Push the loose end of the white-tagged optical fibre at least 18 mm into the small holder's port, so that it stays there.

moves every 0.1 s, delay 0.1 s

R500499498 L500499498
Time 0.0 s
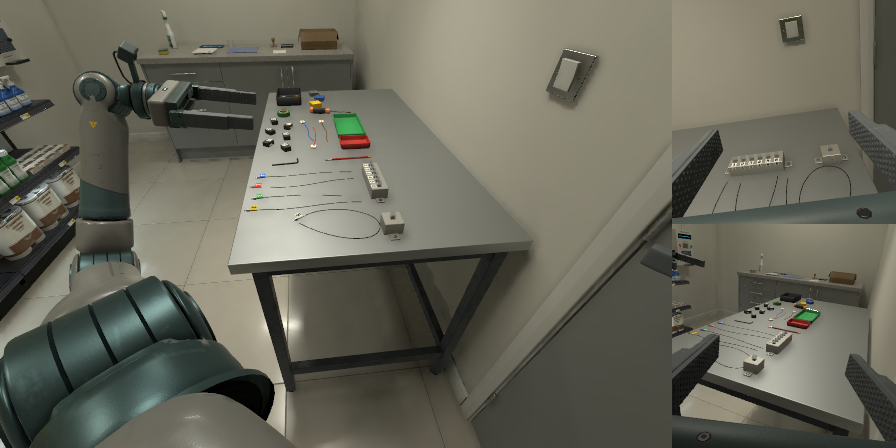C540 R600556311454509588589506546128e627623209 L459549401597515517517503401128e391605337

L500499498492499498500
L500499498479497496500
L500498499462494493500
R500499499 L500498499447492491500
L500498498438491489500
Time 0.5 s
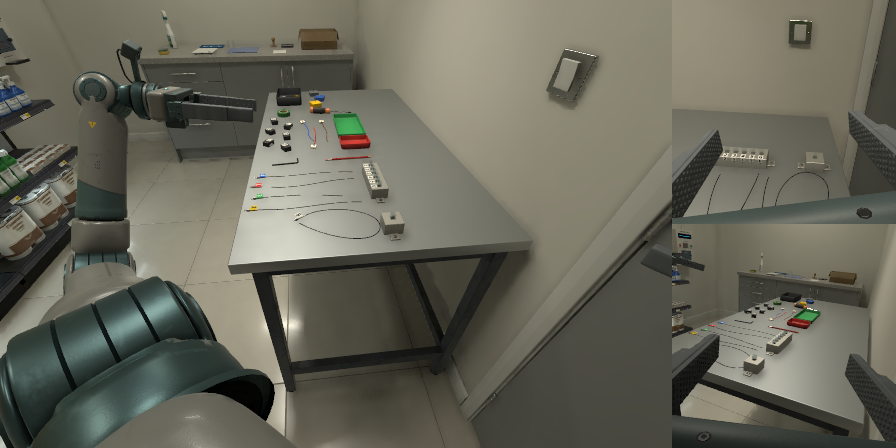C540 R600556311454510588589506546128e627623209 L459549401598515517521466408128e388604335

L500499498434490489500
L506504497442490493500
L517513494457491500500
L523520492472491507500
L524523491482491514500
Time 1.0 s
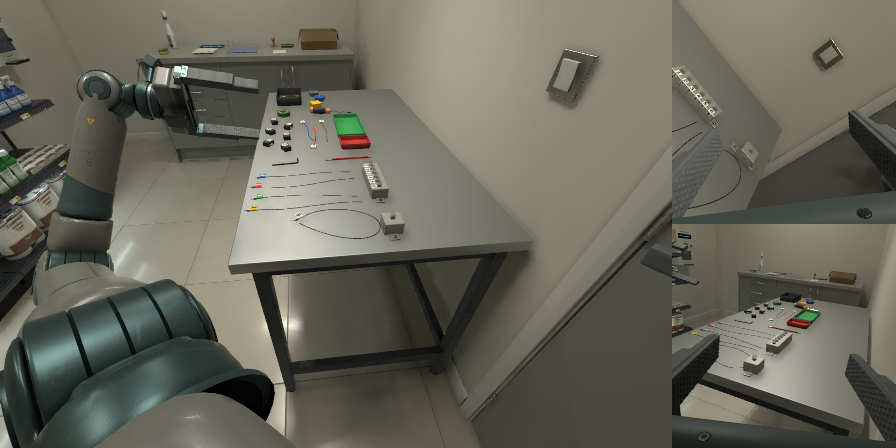C540 R600556311454510588589506546128e627623209 L463553400596521518527412461128e382599331

L520522492487491517500
L516521493489491519500
L513520495490491520500
L512519495491491520492
L511519495492490520500
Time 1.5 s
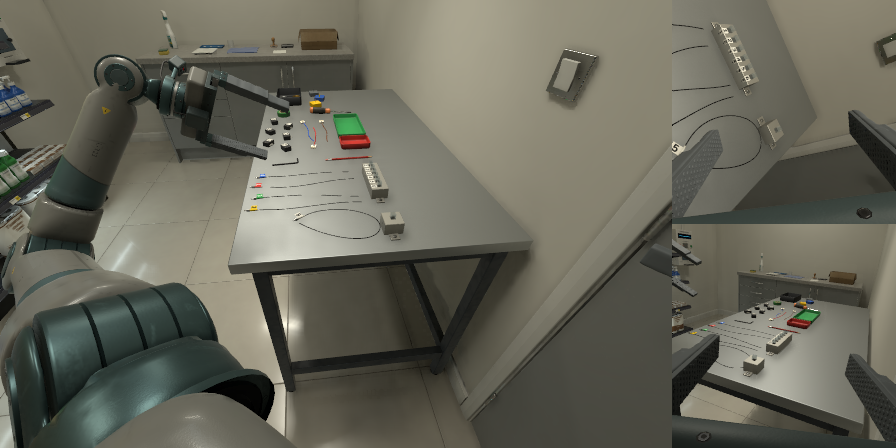C540 R600556311454510588589506546128e627623209 L470562398584549524554418481120e378588332

L510519495493489520492
L509519495493488520500
L509518496493488520488
L508518497494487519500
L507518500494486519484
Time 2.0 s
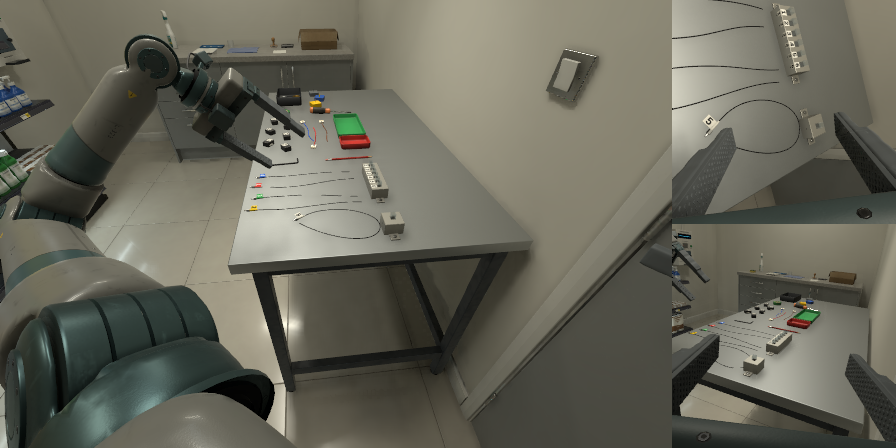C540 R600556311454510588589506546128e627623209 L474571396561574530577436501100e378574339

L507517504495485518500
L507516507495484518482
L508517508495483517500
L509519508495482515480
L510522506495481513500
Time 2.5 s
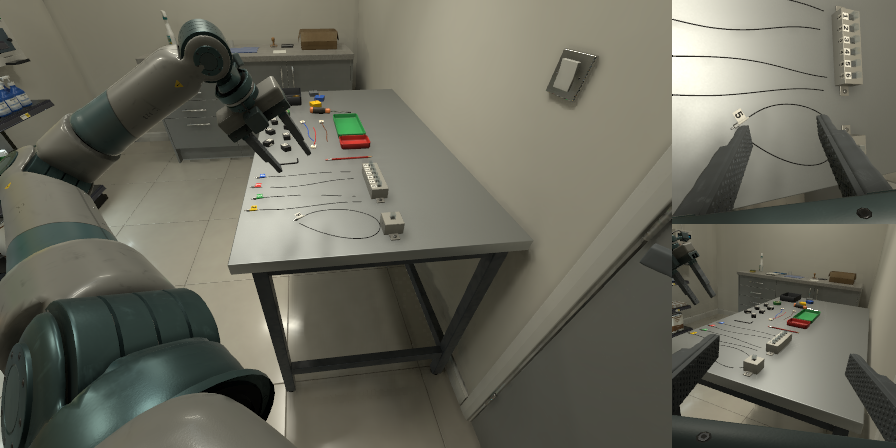C540 R600556311454510588589506546128e627623209 L478580400530589534587460527046e385557349

L511525503495480512484
L511528499494479509500
L511531495493478507496
L509535490491478504500
L507536485490479502500
